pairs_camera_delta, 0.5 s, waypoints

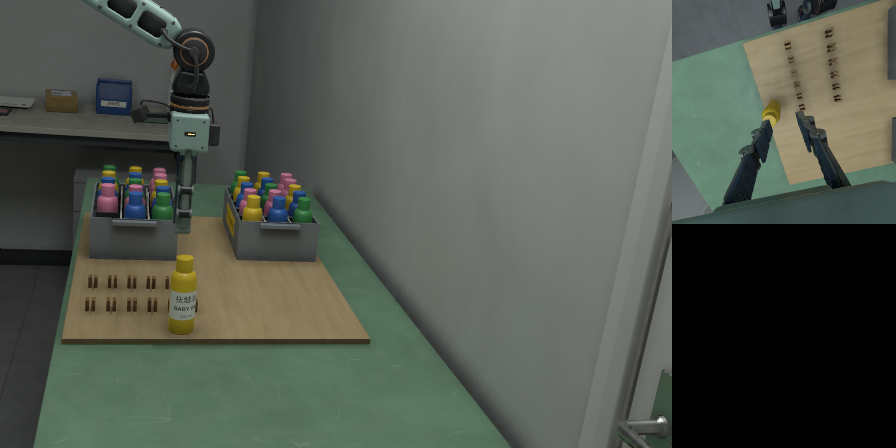R -262 -13 1385, -12 95 29, -24 -31 92, 44. Base. Camera 609, 11 -95 -28

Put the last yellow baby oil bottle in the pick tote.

position x=+14 y=+31 z=-24 rotation rx=-0.3 ry=+0.1 rz=-0.3 | base forward=+0 left=+0 turn_left=+0.0
